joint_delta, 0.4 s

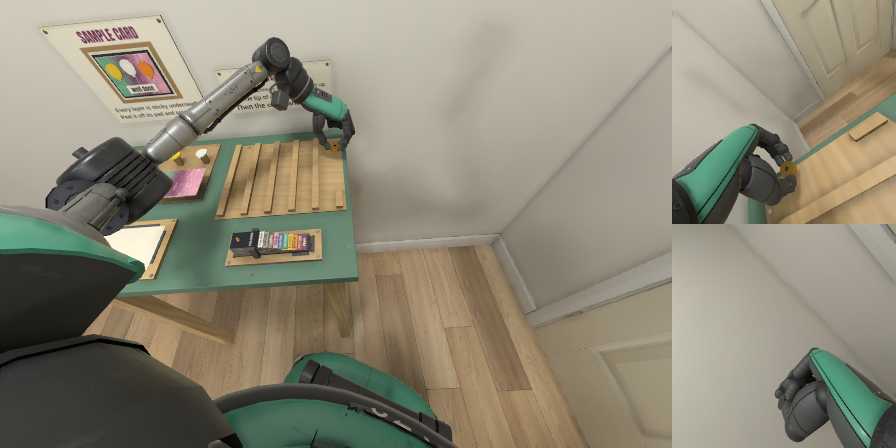R joints 52 40 -12 141 27 -74 118, 502 -129 1255, 63 78 -4, 78 -62 11, 0, tips 21 44 80, 18 46 124, 6 44 74, -10 40 66, -22 39 60. L joints 64 46 -45 74 -90 74 129, 602 252 853, 1 0 -100, -42 91 0, 18, tips 15 -31 124, 23 -64 125, 7 -64 125, -10 -40 61, -21 -40 55. Torso joints 207. Base. Head 23 47. Camera 145 31 1243, 50 26 -82, 38 -92 -7

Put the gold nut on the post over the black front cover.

R500500500501500499500500t500500500i499502501m500500500r500500500l500499499 L434638545686557500564485t501491497i500503499m500505498r500499497l500500497 B500500500
